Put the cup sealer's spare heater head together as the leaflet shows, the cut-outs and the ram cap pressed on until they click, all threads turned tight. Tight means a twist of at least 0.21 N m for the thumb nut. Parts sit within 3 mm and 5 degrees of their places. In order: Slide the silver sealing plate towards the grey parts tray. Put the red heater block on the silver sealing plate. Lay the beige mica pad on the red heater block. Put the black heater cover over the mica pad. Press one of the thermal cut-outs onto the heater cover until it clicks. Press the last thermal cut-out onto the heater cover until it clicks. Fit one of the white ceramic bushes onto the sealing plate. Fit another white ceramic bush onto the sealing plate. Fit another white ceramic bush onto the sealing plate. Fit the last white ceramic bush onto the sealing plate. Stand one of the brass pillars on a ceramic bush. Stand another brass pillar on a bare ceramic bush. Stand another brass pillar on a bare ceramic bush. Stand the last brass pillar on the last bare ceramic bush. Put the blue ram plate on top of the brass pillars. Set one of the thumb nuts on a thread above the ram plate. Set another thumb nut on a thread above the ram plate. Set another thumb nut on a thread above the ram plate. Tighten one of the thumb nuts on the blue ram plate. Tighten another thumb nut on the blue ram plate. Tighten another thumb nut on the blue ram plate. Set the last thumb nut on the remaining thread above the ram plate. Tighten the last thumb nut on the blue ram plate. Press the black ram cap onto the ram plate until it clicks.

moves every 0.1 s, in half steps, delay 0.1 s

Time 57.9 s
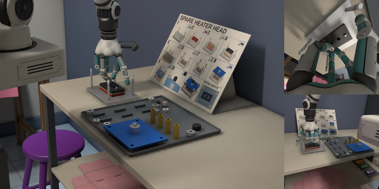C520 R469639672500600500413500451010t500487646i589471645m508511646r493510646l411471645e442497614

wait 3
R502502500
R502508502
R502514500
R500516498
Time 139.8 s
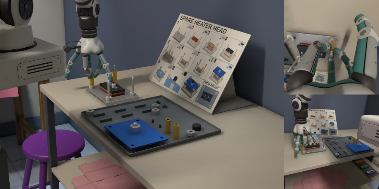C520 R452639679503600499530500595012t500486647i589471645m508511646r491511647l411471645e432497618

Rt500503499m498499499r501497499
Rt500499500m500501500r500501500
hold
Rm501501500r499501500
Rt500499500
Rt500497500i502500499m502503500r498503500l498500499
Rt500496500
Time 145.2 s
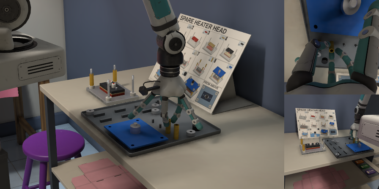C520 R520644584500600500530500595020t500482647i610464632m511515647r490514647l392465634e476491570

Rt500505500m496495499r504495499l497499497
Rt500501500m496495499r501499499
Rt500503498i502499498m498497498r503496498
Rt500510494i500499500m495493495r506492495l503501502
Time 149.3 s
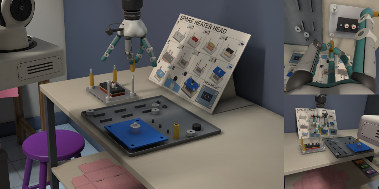C520 R491620660502600500530500595010t500486646i600467640m507510646r492510647l411471645e448487600

R502516496
R500520496
R500534498
R500550498
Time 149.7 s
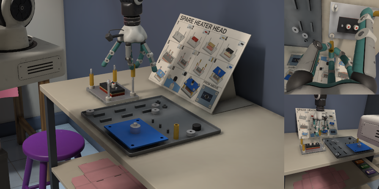C520 R492625660502600500531500595010t500486646i600467640m507510646r492510647l411471645e450490603

R500558498m495493495r505489493
R500554498
R500540496t500512493r506488493
R500524496m496494496r506489493
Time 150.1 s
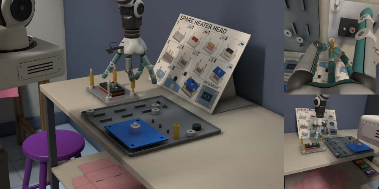C520 R492637660502600499530500595010t500486646i600467640m507510646r492510647l411471645e453497607

hold
R500500498
hold
hold
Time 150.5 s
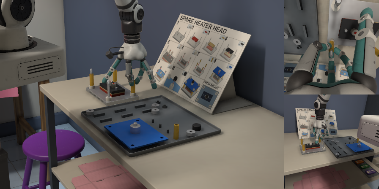C520 R492639660502600500531500595010t500486646i600467640m508510646r492510647l411471645e454497608

Rt500509495m496495497r504492495
Rt500503498m499498499r501497498
Rt500499500m500501500r500501500
hold
Rt500499500m501501500r499501500
hold
Rt500497500m502503500r498502500
Rt500496500m502503500r498503500
Ri501500499m502503500l498499499
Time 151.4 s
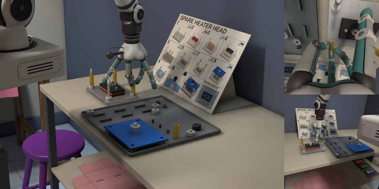C520 R492639660502600500531500595018t500482647i600467640m510513646r490513647l411471645e454497608

Rt500499500i507498495l488496493
R500494498i510497492l485495491
R500476498l485495490
R500456494i507498494m500501500l488496491
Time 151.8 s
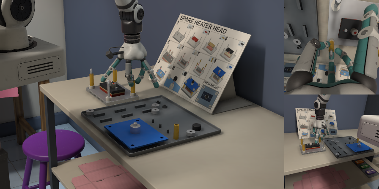C520 R492638661502600500531500595021t500481647i607465634m511514647r489515647l397467637e453496607

R505438482i505498495l491497492
R512434463l494498495
R522450437
R531470414l498499498
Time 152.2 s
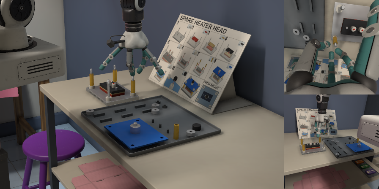C520 R494626653502600500530499595022t500481647i612463630m511515647r489515647l388464630e451487599

R536486404500498502500
R536494402i501500500
R536498400498498500500
R536500400498498500500
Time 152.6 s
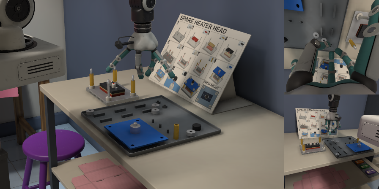C520 R503624633501600500529500596022t500481647i613463629m511515647r489515647l388463629e455482588

R536502402
R536506402500498500500
R536508400
R536508400
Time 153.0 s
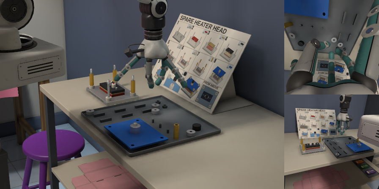C520 R511626612501600500528499596022t500481647i613463629m511515647r489515647l387463629e459481579

R536510402498498500500
R534512404
R534516404500498500500
R534518406
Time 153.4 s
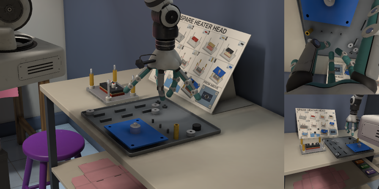C520 R519628591500600500526499596022t500481647i613463629m511515647r489515647l387463629e465482570

R531520414
R526520428498500500500
R517522449
R510520469
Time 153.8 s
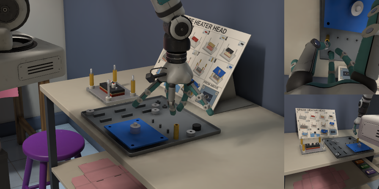C520 R525633576500600500526500597022t500481647i613463629m511515647r489515647l387463629e471485563

R503510486
hold
R498498498
hold
hold
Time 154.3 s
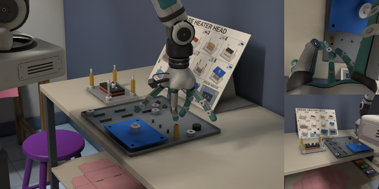C520 R526635574500600500526500596022t500481647i613463629m511515647r489515647l387463629e473486562

R498498500
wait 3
R500514500
R500528502
R498532502
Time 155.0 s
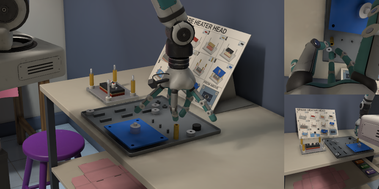C520 R526637575500600500526500596022t500481647i613463629m511515647r489515647l387463629e475488563

R498528500
R498524498
R500522498
hold
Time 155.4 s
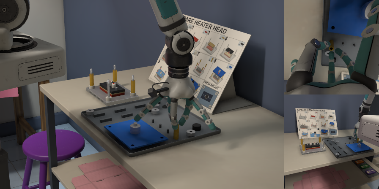C520 R526643575500600500526500596022t500481647i613463629m511515647r489515647l387463629e478492564

hold
R498498500
hold
hold
R498498498
